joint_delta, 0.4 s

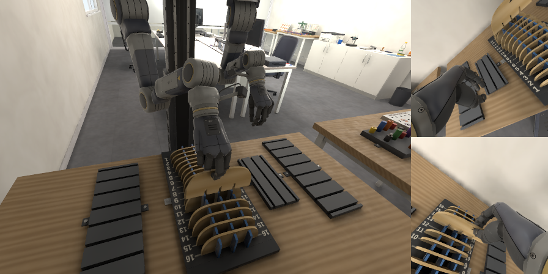R joints -17 32 -4 86 -13 -80 21, 583 -66 184, 6 0 -100, 100 -3 6, 1, tips 15 38 124, 23 53 125, 7 54 125, -10 43 56, -22 42 50. L joints -13 -20 12 134 2 -78 3, 340 199 154, 0 0 -100, -100 1 0, 14, tips 15 -32 125, 24 -61 125, 6 -61 125, -10 -40 66, -22 -39 59. Torso joints 688. Base. Camera 877 -217 517, -76 30 -58, 33 94 6

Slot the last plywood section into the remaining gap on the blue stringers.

R499493500497500511503499t502517493i498491496m499493496r500499500l500500500 L503495503504504500498500t500500500i500499500m500500500r500500499l500500500 B500500500
